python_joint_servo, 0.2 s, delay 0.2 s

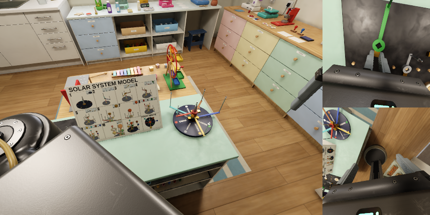R joints 156 9 -134 109 -41 52 -172, 441 -119 471, 0 0 -100, 0 -100 0, 110. L joints 93 124 -130 58 -46 19 -102, -71 839 52, 11 13 -99, 70 -71 -1, 15. Torso joints 749. Base. Head 36 48. Camera 114 47 683, 54 39 -74, 59 -81 0
right.servo_j([2.720, 0.164, -2.333, 1.908, -0.712, 0.914, -3.007])
right.gripper.move(0.110)
left.servo_j([1.617, 2.160, -2.269, 1.014, -0.799, 0.336, -1.779])
left.gripper.move(0.015)
torso.move(0.749)
base.move(0.000, 0.000, 0.000)
head.move(0.629, 0.839)

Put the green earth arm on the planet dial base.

right.servo_j([2.720, 0.163, -2.333, 1.905, -0.713, 0.915, -3.008])
left.servo_j([1.307, 2.289, -1.970, 1.540, -0.820, 0.265, -2.021])
left.gripper.move(0.007)
base.move(0.000, 0.000, -0.001)
